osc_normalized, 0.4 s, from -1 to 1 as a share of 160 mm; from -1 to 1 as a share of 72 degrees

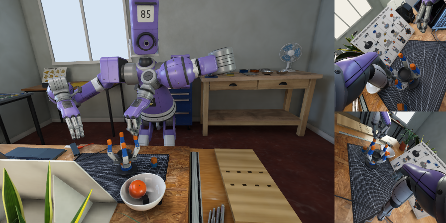R 416 -258 171, 0 -1 -100, 70 71 -1, 96, tips 15 -12 123, 21 106 124, 4 106 125, -13 107 122. L 448 12 181, 0 0 -100, -88 48 0, 0, tips 14 -40 124, 23 -48 125, 6 -50 125, -10 -41 61. Base. Camera 1081 223 479, -94 -11 -32, -11 99 -4

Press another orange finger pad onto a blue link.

[0.000, 0.000, 0.000, 0.000, 0.000, 0.000, -1.00, 0.000, 0.000, 0.000, 0.000, 0.000, 0.000, 0.000, 0.000, 0.000, 0.000, 0.000, 0.000, 0.002, -0.007, -0.105, 0.000, 0.004, -0.001, 1.00, 0.001, -0.042, -0.016, -0.003, 0.017, -0.006, 0.000, 0.018, -0.011, 0.000, -0.006, -0.009, 0.000, 0.000, 0.000]
